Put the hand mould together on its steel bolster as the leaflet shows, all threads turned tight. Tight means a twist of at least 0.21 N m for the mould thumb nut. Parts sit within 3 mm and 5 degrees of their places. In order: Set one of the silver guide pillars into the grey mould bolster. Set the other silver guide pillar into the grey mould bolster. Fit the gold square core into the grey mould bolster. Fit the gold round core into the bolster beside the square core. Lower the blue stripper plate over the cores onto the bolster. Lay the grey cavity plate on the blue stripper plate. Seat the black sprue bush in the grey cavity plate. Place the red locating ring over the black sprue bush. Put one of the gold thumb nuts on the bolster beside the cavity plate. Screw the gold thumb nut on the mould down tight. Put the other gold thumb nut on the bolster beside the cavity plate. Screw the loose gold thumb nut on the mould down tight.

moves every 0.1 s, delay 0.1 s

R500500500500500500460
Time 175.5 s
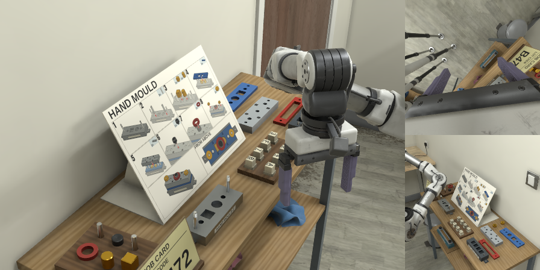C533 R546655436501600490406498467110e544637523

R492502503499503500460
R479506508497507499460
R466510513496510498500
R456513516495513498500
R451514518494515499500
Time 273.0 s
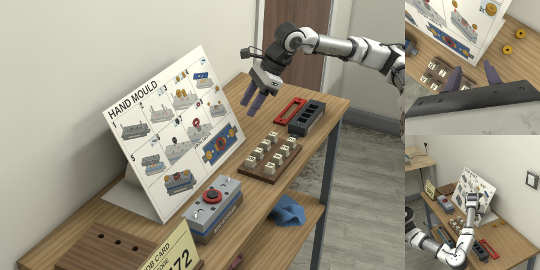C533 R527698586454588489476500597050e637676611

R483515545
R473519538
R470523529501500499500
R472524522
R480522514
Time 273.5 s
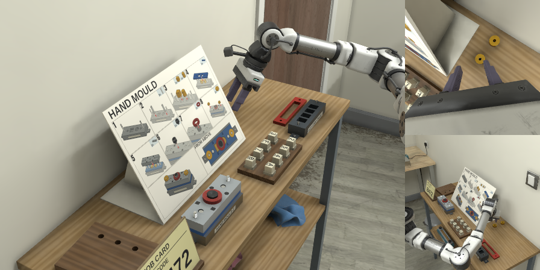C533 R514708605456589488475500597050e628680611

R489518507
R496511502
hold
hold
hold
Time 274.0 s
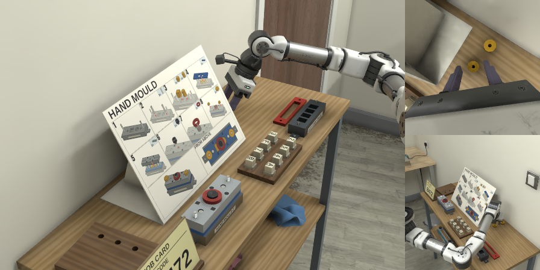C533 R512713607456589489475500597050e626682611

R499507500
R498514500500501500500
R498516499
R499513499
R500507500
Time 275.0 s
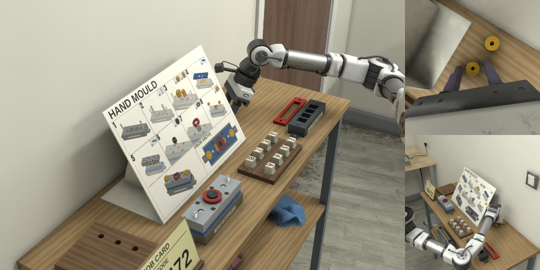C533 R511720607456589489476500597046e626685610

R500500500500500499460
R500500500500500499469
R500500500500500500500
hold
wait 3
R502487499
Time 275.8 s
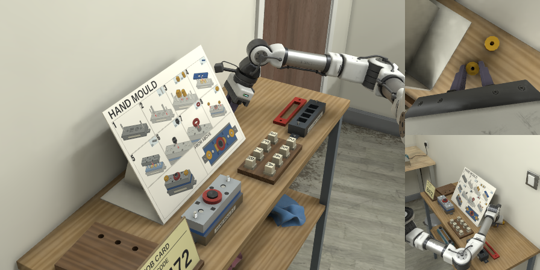C533 R511720607456589489476500597029e626685610

R504475496
R512470488
R520471479
R527472471
R531473464
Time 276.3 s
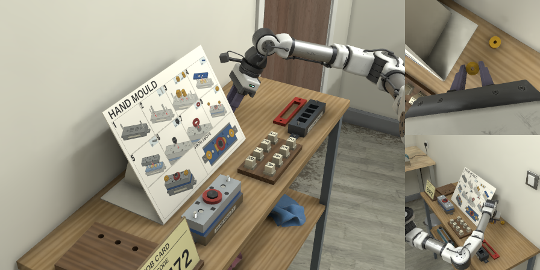C533 R517707600456589490476500597029e632678611

R529476459e518494499
R524479455e511492499
R515484450
R506487446
R498491444
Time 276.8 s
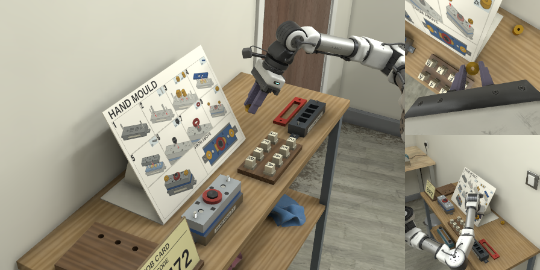C533 R530696577456589490476500597029e636672611

R491493445
R486496445
R483498446
R481499447
R480500447
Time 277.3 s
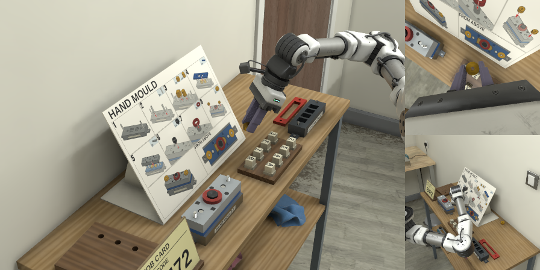C533 R524693547456589490476500597029e614662610

R480500447499499501500
R481501448
R482504452
R484507458
R489510471
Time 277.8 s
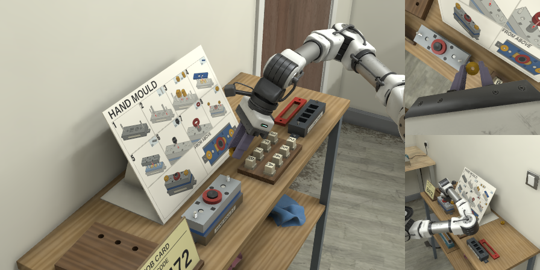C533 R513695520456589489476500597029e587655600

R494513483
R497509493
R499503498
hold
hold
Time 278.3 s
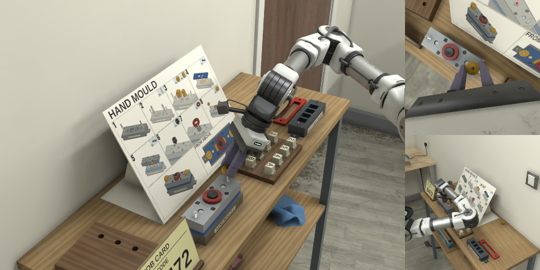C533 R511699513456589489476500597029e583655598

R500501500
R500503500501500500500
R500505500
R500505501
R500505501
R500505500
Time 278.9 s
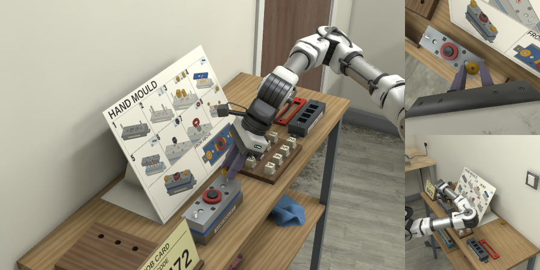C533 R511701514456589489476499597029e582656598

R500505500
R500505500
R500504500500500499500
hold
hold
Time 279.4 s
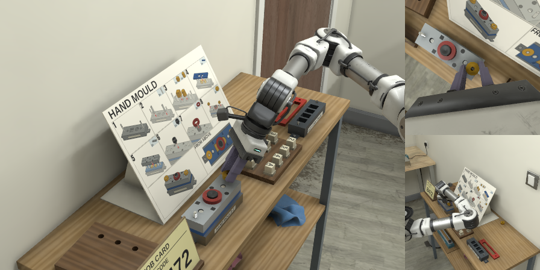C533 R511703514456589489476500597029e582657598

R500500500500500500510
hold
hold
hold
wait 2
R500501500502500494500
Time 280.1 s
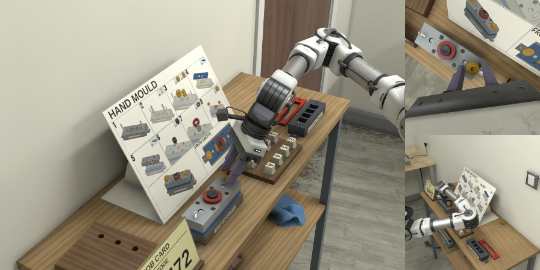C533 R511703514456589489476500597039e582657598

R500502500503500488500
R501502500504500485500
R501502500504500484500
R501501500504500484500
R501501500504500485500
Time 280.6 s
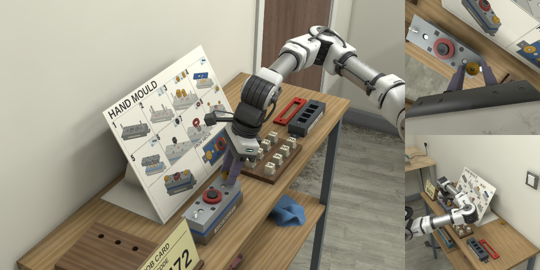C533 R511704514478598495475500597039e573653591

R502501500504500485500
R502501501504497486500
R501500501503478492500
R500500500501459497500
R500500500500450499500
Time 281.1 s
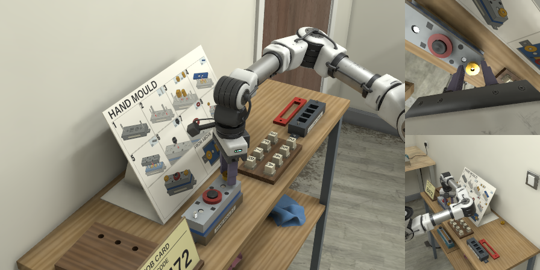C533 R512704514500600500455500589039e567653586

R500500500500448500500
R500500500500448501500
R500500500500448501500e497511499
R500500500500448500500
R499500500500448500500
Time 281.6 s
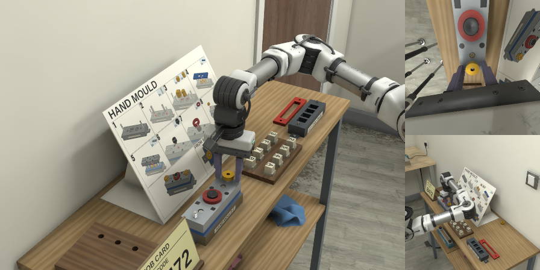C533 R512704514500600500401500514039e566658586

R500500500501448500500
R500500500501448500500
R500500500500448500500e501494500
R500500500500448500500
R500500500500448500500
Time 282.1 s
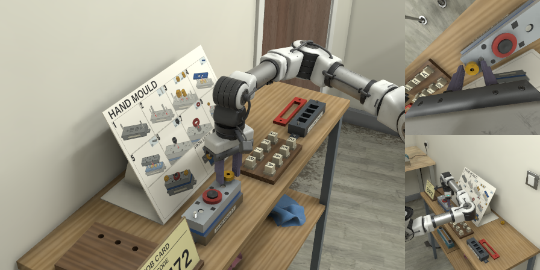C533 R512704514500600500432500427039e565659586

R500501500500447499500
R500500500500447500500
R500500500500448500500e502491500
R500500500501448500500
R500499500501451500485
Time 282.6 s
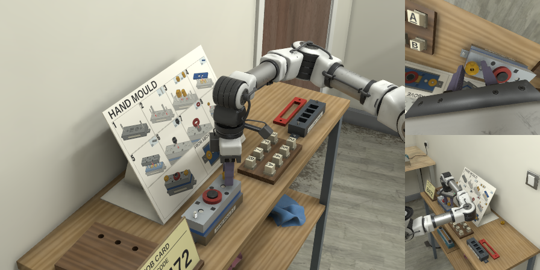C533 R512704514500600500522500403039e565658586

R500500500500468500500
R500500500500487500500
R500500500500502500500
R500501500500513500500
R500501500500531500500
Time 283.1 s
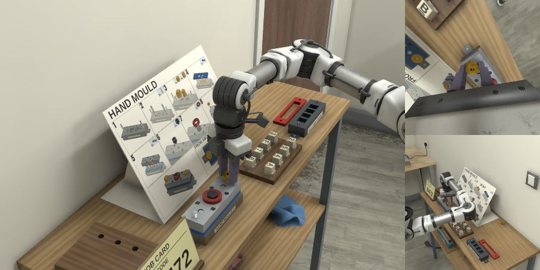C533 R512704514500600501554501416028e565659586

R500501500500547500500
R500501500499554500494
R500501500499555500500
R500501500500555500500
R500501499500555500500
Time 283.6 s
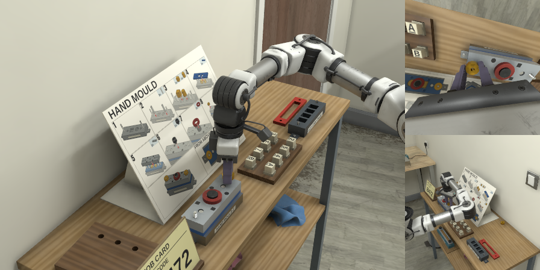C533 R512704514500600500469500405027e566654586

R500501499500555500500
R500501499500555500500
R500501499500555500500
R500501499500555500500
R500501499500555500500
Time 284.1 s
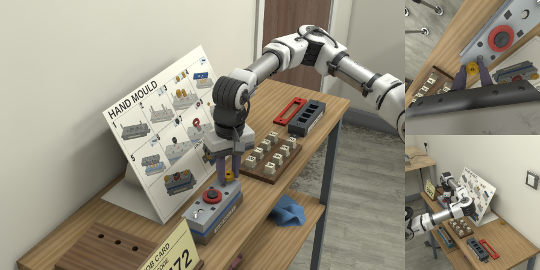C533 R512704514500600501403500477027e568648585

R500501499500555500500
R500501499500556500500
R499501499500556501500
R499501499500555501500e501494499
R499501499500555500500e499502501
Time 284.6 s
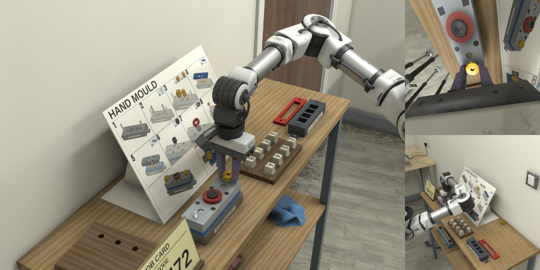C533 R512705514500600501430500572027e569641584

R499501499500555500500
R499501499500555501500e500503501
R499501499500555501500
R499501499500555500500e500499500
R499501499500555500500e499505502
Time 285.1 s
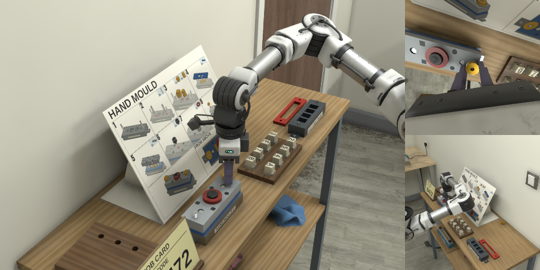C533 R512705514500600501525499597027e569641584

R499501499500555501500
R499501500500555501500e501497499
R499501500500555500500e499504501
R499501500499556500500
R499501500500552501500e502492498
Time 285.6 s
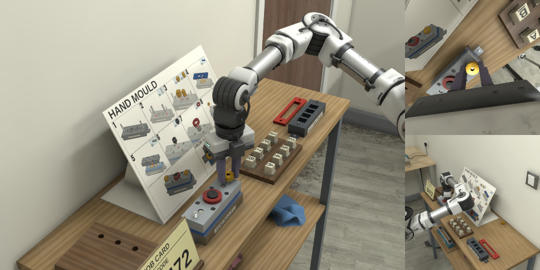C533 R512705514500600501596499529027e569641584

R499501500500532500500
R500501500500512500500
hold
hold
R500501500500501500512
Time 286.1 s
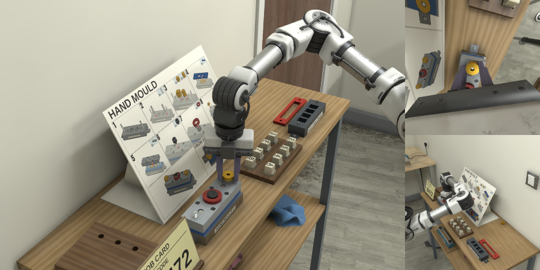C533 R512705514500600501599500490027e570639583

R500501500500498500500
R500501500500478500500
R500501500500457500500
R499500500500446500500
R500500500500444500500
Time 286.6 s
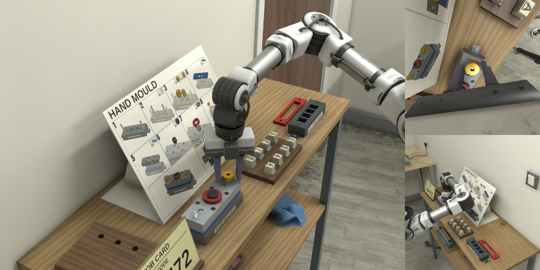C533 R512705514500600500595500530039e569643584

R500500500500444500500
R500500500500445500500
R500500500500445500500e497516503
R500500500500444501500
R500500500500444500500
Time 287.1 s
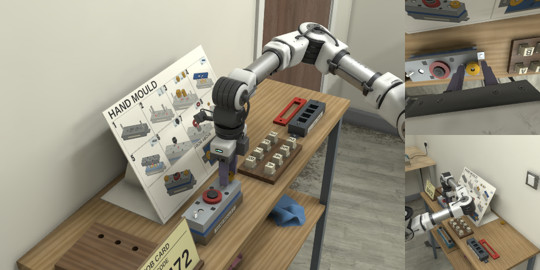C533 R512705514500600500523500597039e567651586

R500500500500445500500
R500500500500445500500
R500500500500445500500
R500500500500444500500
R500500500500444500500e497513500
